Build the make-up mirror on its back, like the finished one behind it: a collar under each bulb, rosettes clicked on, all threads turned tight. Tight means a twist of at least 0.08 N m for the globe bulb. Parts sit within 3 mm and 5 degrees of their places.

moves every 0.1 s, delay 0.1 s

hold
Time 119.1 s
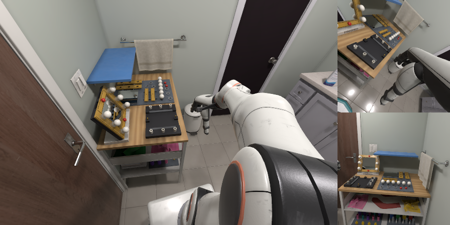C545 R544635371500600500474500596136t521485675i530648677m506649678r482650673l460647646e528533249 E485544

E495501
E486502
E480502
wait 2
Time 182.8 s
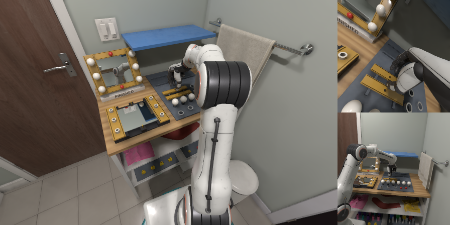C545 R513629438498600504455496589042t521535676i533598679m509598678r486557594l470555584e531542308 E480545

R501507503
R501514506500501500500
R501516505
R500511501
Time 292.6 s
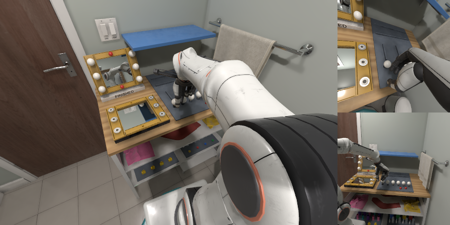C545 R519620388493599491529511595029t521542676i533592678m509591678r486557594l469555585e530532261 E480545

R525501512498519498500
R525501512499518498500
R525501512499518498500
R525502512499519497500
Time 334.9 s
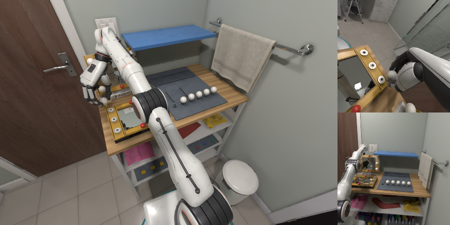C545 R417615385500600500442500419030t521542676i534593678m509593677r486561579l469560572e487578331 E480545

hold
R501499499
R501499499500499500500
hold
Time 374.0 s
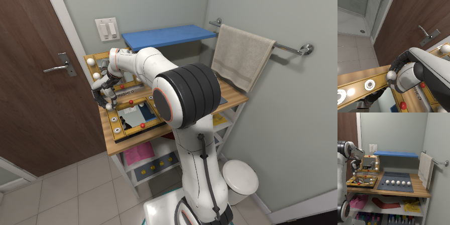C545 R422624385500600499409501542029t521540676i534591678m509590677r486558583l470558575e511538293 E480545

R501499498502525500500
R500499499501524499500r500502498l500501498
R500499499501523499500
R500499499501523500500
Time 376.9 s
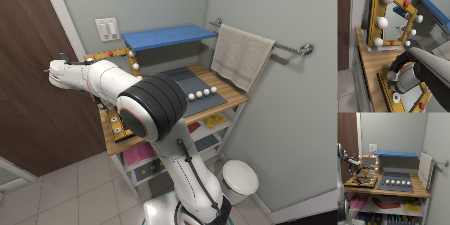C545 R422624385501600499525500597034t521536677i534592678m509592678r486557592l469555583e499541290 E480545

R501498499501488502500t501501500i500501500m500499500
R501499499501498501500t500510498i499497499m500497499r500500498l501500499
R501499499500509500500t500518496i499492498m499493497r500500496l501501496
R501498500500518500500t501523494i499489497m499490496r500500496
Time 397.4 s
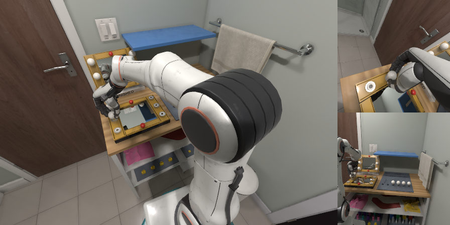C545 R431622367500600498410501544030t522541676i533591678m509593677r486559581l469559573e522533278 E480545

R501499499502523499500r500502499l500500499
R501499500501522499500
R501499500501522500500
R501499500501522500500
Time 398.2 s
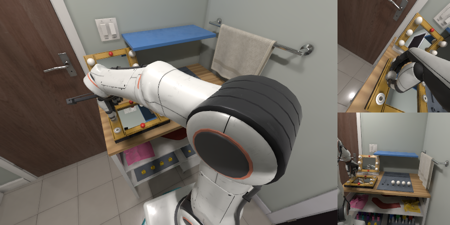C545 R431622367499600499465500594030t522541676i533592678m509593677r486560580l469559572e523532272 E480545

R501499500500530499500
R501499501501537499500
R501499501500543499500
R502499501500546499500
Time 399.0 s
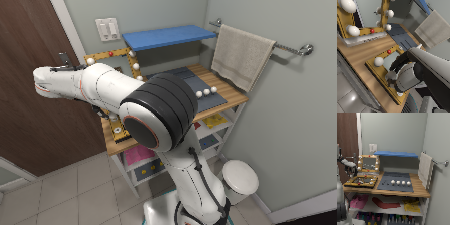C545 R431622367499600501579500561030t523540676i533591678m509592677r486560580l469559572e496542288 E480545

R503499501499537499500t501500500i500501500m501500500
R503499500498525500500t500499500m500501500
R502499500498511500500i500502500m500502500
Rt500499499i500503500m500503500
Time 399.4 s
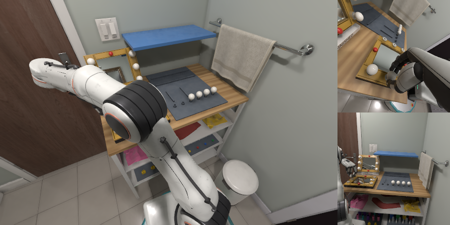C545 R431622367500600500596500526035t523537677i533593677m509593677r486560580l469559572e487549295 E480545

Rt500499499i500504500m500504500
Rt499494499i500507500m500507500r500497504l500499502
R501499500500500500500t499494500r500497509l501497508
Rt499496501i500504501r500497509l501498505
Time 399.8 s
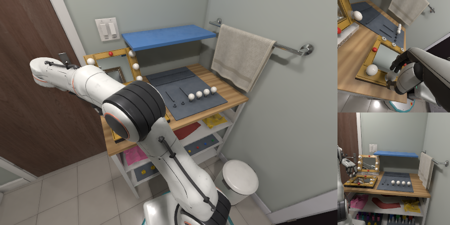C545 R431622367500600500596500527047t522532676i533599677m509600677r486558584l469557575e486549296 E480545

Rt499499501r500500504l502497505
R501499499500491500500r500500503l501498504
R501499499500478500500r500500503
R501499499500466501500r500500503
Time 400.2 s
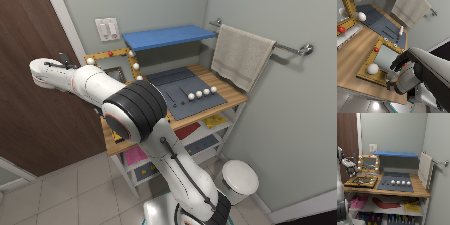C545 R431623367501600500591500541049t521531677i533601678m509601677r486557591l470554582e489546293 E480545

R501498499500458501500r500500503l501501502
R501498498500454501500
R501498498501454501500l500501502
R501498498501453501500
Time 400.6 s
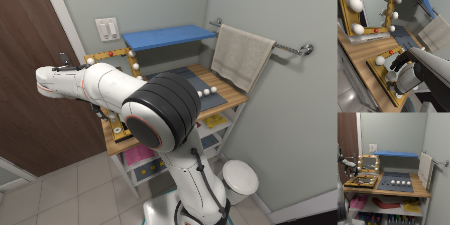C545 R431623367501600499546500589049t521531677i533601678m509601677r486557593l470555584e505537282 E480545

R501498498500452501500
R501498498500451502500
R501498499500459502500
R502498499501469502500
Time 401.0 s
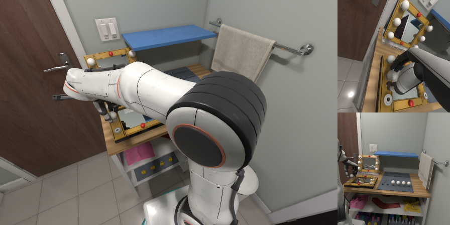C545 R431623366502600499479502598049t521531677i533601678m509601677r486557594l470555584e520533274 E480545

R502498500501474502500
R502498500500475502500
R501498500500476502500
R501498500500478502500
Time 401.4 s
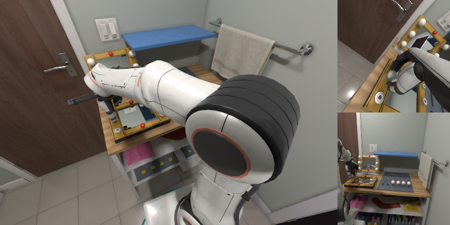C545 R431623366501600499447501585049t521531677i533601678m509601677r486557594l470555584e524532272 E480545

R502499500500478501500
R502499501500478501500
R501499501500478501500
R501499500499477501500
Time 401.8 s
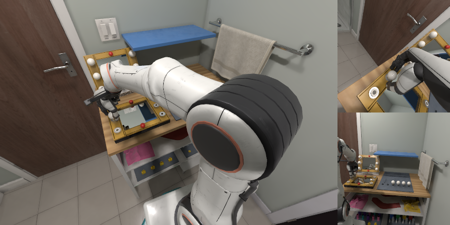C545 R431623366501600500419501559049t521531677i533601678m509601677r486557594l470555584e524532273 E480545

R501499500499476501500
R501498501499475501500
R501498500499475502500
R501499500499473501500
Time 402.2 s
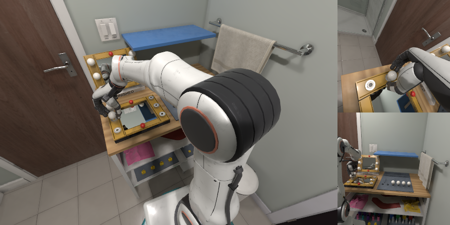C545 R431622366501600501405501530049t521531677i533601678m509601677r486557594l470555584e522533278 E480545

R501499500499468501500
R500499501499465501500
R501499501499461500500t500502500i500498500
R501500500499457500500t500507499i500496499m500498500r500500499l501500499
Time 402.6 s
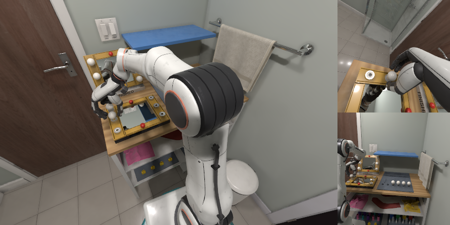C545 R431622366500600501402500481049t521531677i533601678m509601677r486557594l470555584e516536289 E480545

R501500501498456500500t500503500r500500501l501500500
R501500501498460499500t500507500i500492500m500493500
R501500500498468499500t500510500i500490500m500489500r500500501
R501499499498483499500t500502500i500498500m500497500
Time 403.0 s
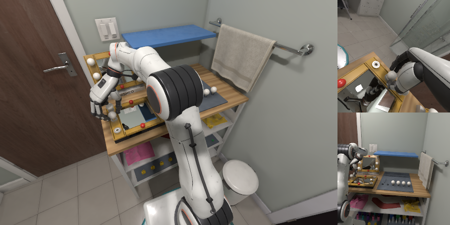C545 R431622366499600501435500424032t522539677i533592678m509594678r486557594l470555584e504546307 E480545

R501499500499498499500t500506498i500499499m499499499r500500498l500500499
R501500499499515499500t501515496i499495498m499496498r500500496l500500496
R501499499500528500500t502521494i499491497m499492497r500500496l501500496
R500499498500538500500r500500496l501501496
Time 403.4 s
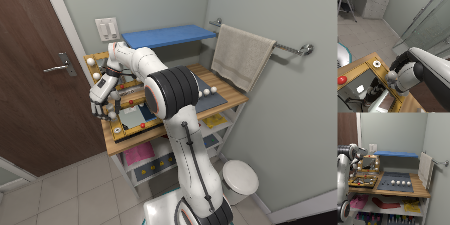C545 R431623367501600500423500437029t521542676i533592677m508593677r486557591l470556581e507544304 E480545

R500499498501544501500t502520494i499490497m500492497r500500496l501501496
R500498498501543501500r500500496
R501498498501540501500i499491498r500501496l500501497
R500498499501538501500r500501496l500501497
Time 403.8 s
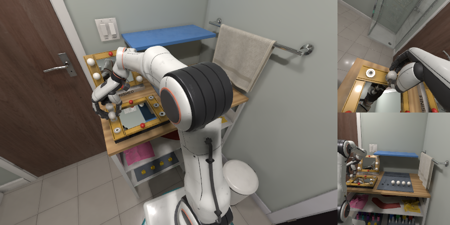C545 R431623367501600499401501487029t521542676i534591677m509592676r486557586l470557577e514537292 E480545

R500498499502533501500
R500498499502528501500r499501496l500501497
R500499499502525500500
R500499499502525499500
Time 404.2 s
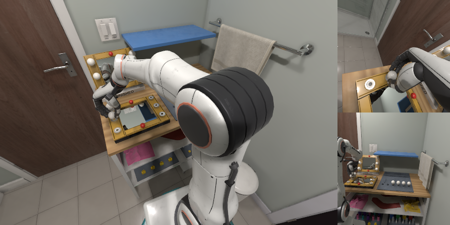C545 R431623367500600499406500535028t521542676i534591677m509592677r486558582l470558574e521533280 E480545

R500499499501524500500r500502499l500501499
R500499499501522500500
R500499499501522499500
R500499500501522499500t503520495r499502499
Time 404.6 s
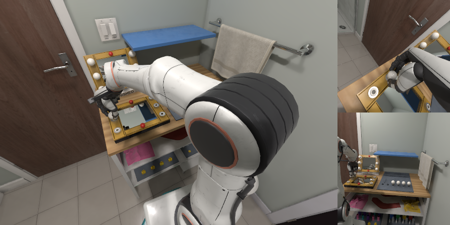C545 R431623366500600499424501566028t521542676i534591677m509592677r486559580l469559572e524532274 E480545

R500499500501521500500
R500499500501522499500
R500499500501524499500
R500499500501525499500
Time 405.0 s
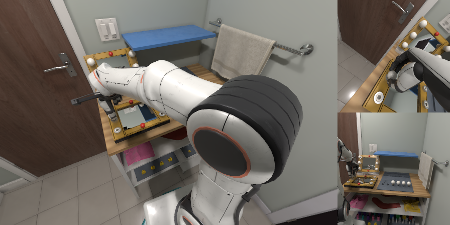C545 R431623366499600499455501589028t521542676i534591677m509592677r485561580l469559572e524532272 E480545

R500499500501525499500
R500499501501529499500
R500499501501537499500
R501499501501543499500
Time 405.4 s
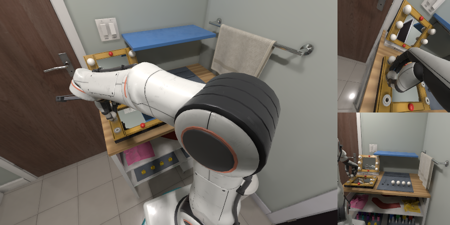C545 R431623367499600499492500600029t521542676i534591677m509592677r485561580l469559572e520533274 E480545

R501499501500545499500
R501499502500546498500
R501499502500547498500
R501499502500548498500
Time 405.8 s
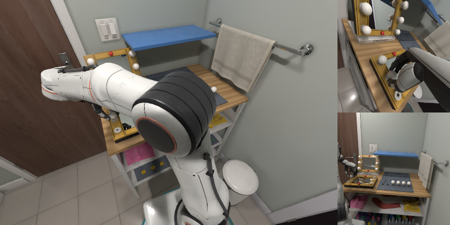C545 R431623367499600500564500577029t522542676i534591678m509592677r485561580l469559572e501539284 E480545

R502499501499544499500t501511497i499494499m500496499
R502499501499538499500t500501500i500499500m500499500
R502499501499528499500t500499500i500501500m500501500
R501499500500514499500t501499500i500502500m500502500
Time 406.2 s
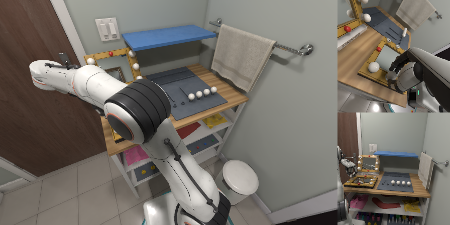C545 R431623367499600500594501534031t521540677i534591678m509593677r485561580l469559572e489546293 E480545

R502499500500504499500t501499500i500503500m500502500
Rt501498500i500503500m500503500
Rt500492500i500507500m500507500r500499502l500499502
Rt500492499i500507500r500499505l500499505
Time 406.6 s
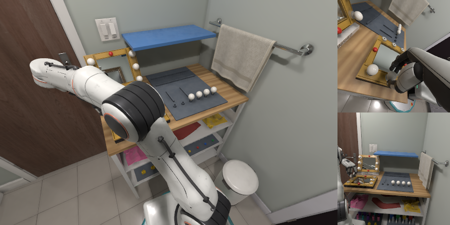C545 R431623367500600500596500527040t522536677i534596678m509597677r485561580l469559573e486549296 E480545

Rt500495500r500498505l501498505
Rt500499500r500498509l501497508
R501499499500494501500l501498506
R501499499500481501500m500501501r500499507l501499505
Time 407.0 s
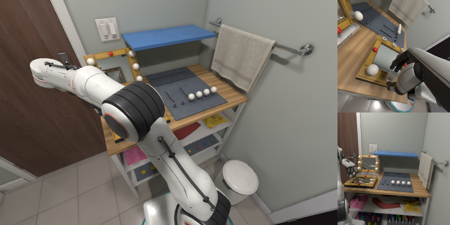C545 R431623367500600500595500530049t521531676i534601678m509601677r486558590l469556582e487549295 E480545

R501498499500469500500r500500503
R501498499500460500500r500500502l501500502
R501498498500455501500
R501498498500453501500
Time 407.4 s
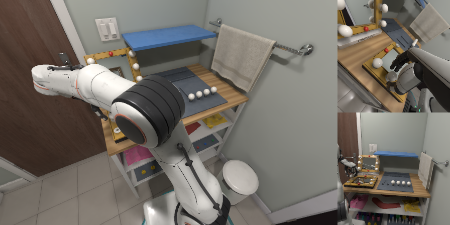C545 R431623367501600499564500577050t521531676i534601678m509602678r486558593l470556584e500539285 E480545

R501498498501453501500
R501498498501452502500
R501498498500451502500
R502498499500458502500
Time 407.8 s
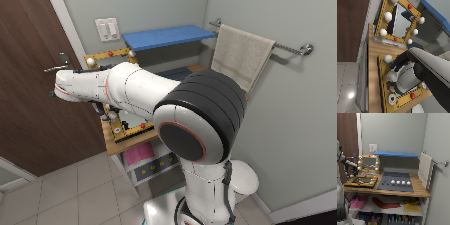C545 R431623367501600499505501600049t521531676i534601678m509602678r486558593l470556585e513534277 E480545

R502498499501467502500
R502498500501473502500
R502498500500476502500
R502498500500476501500
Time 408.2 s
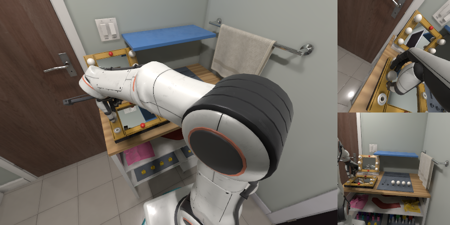C545 R431623366501600499453501588049t521531676i534601678m509602678r486558593l470556585e524532272 E480545

R501498500500477501500
R501499500500478501500
R502499500500478501500
R502499500500478502500
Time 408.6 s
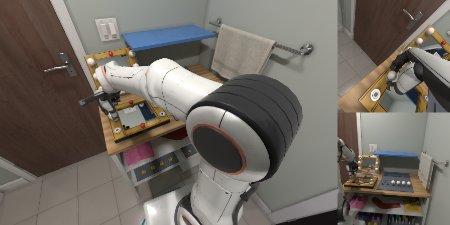C545 R431623366501600500429501570049t521531676i534601678m509602678r486558593l470556585e524532272 E480545

R501499501499478501500
R501499501499477501500
R501499500499476501500
R501499500499475501500
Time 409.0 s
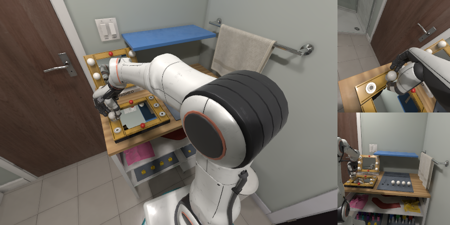C545 R431623366501600501409501541049t521531676i534601678m509602678r486558593l470556585e523533276 E480545

R501499500499473501500
R501499500499469501500
R501499500499465501500
R501499500499462500500t500503500i500497500m500497500
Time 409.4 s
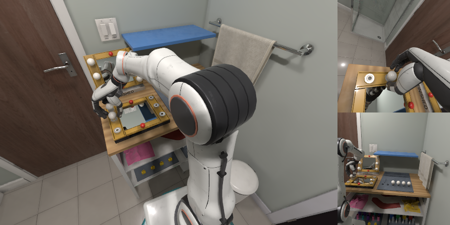C545 R431623366500600501400500498049t521531676i534601678m509602678r486558593l470556585e518534285 E480545

R501500500498458500500t500504500i499498500m500497499
R501500500498455500500t500501500m500498500
R501500501498459499500t500505500i500495500m500494500
R501499500498466499500t500510500i500489500m500489500
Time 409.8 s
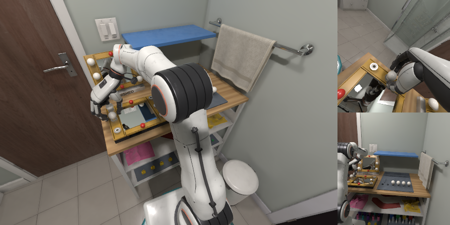C545 R431623366499600501421500439044t521534676i533599678m509599678r486558593l470556585e509541301 E480545

R501500500498481499500t500511500i500489500m500489500
R501500499499496499500t500505499i500498499m500498499r500500499l500500499
R501500499499511499500t501512496i499497498m500496497r500500496l500500496
R501500499499525499500t502520494i498493497m500492496l501501496
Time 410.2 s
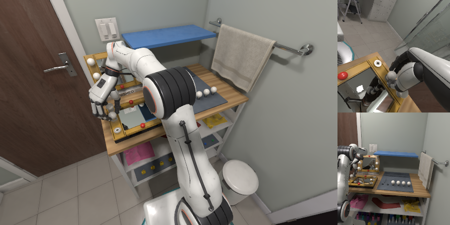C545 R431623367500600501435500424032t521539677i534592678m509592678r486558593l470556584e503547308 E480545

R501499499500536500500t502520494r500500496l501501496
R501499498501543501500t502520495i499490498m499490497r500500496l501501496
R501499498501544501500r500501496
R500499499501542501500r500501496l501501497
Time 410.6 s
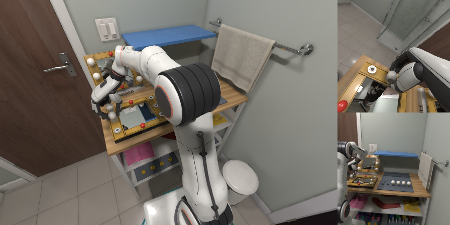C545 R431623366501600499405501470029t521541676i534592678m509592677r486558587l470557578e511540297 E480545

R500499499501539501500r500501496l500501497
R501499499502534501500
R501499499502528500500t502521494r500501496l500501497
R501500499502526500500
